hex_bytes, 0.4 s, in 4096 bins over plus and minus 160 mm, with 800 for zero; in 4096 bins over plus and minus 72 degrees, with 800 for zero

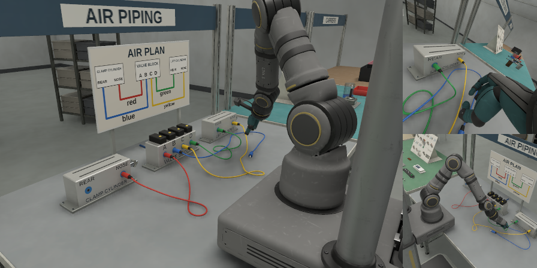R 170 382 1028, -32 94 13, 39 0 92, 8, tips 15 25 91, 15 54 92, 6 37 62. Base. Camera 450, 0 35 94, 100 -1 0

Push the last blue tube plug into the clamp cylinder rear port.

78B7797EC8D87FE582E53800800800800800800800800800800800800
